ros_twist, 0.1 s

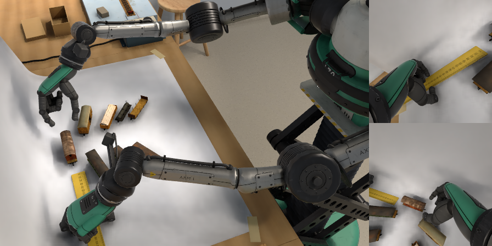R 732 -212 73, -1 44 -90, 100 0 -1, 26, tips 15 18 124, 15 75 125, 6 43 74, -10 40 66, -22 39 60. L 724 67 -6, 0 -3 -100, -100 -3 0, 18, tips 17 -23 106, 17 -68 106, 6 -44 70, -10 -40 63, -21 -39 57. Camera 669 494 723, -25 -65 -72, -94 35 1

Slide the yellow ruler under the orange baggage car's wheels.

right_twist: {linear: {x: 0.000, y: 0.000, z: 0.000}, angular: {x: 0.00, y: 0.00, z: 0.00}}
right_gripper: {position: 0.026}
right_thumb: {thumb_x: 0.000, thumb_y: 0.000, thumb_z: 0.000}
right_index: {index_x: 0.000, index_y: 0.000, index_z: 0.000}
right_middle: {middle_x: 0.000, middle_y: 0.000, middle_z: 0.000}
right_ring: {ring_x: 0.000, ring_y: 0.000, ring_z: 0.000}
right_little: {little_x: 0.000, little_y: 0.000, little_z: 0.000}
left_twist: {linear: {x: 0.000, y: 0.000, z: 0.000}, angular: {x: 0.00, y: 0.00, z: 0.00}}
left_gripper: {position: 0.014}
left_thumb: {thumb_x: 0.000, thumb_y: 0.000, thumb_z: 0.000}
left_index: {index_x: 0.000, index_y: 0.000, index_z: 0.000}
left_middle: {middle_x: 0.000, middle_y: 0.000, middle_z: 0.000}
left_ring: {ring_x: 0.000, ring_y: 0.000, ring_z: 0.000}
left_little: {little_x: 0.000, little_y: 0.000, little_z: 0.000}
